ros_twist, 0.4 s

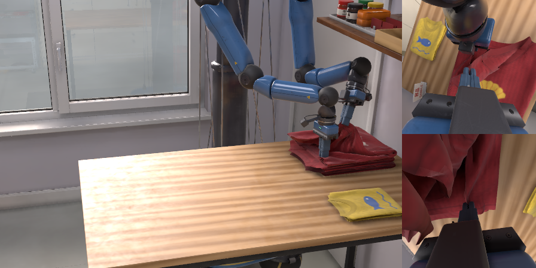R 535 68 67, 4 0 -100, 100 -4 4, 2. L 514 164 173, 28 -45 -85, -95 -2 -31, 4. Base. Camera 2070 -1130 944, -84 38 -39, 41 91 1

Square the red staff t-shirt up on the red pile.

right_twist: {linear: {x: -0.028, y: 0.010, z: -0.005}, angular: {x: 0.01, y: 0.05, z: -0.11}}
right_gripper: {position: 0.000}
left_twist: {linear: {x: 0.000, y: 0.000, z: 0.000}, angular: {x: 0.00, y: 0.00, z: 0.00}}
left_gripper: {position: 0.000}
cmd_vel: {linear: {x: 0.000, y: 0.000}, angular: {z: 0.000}}
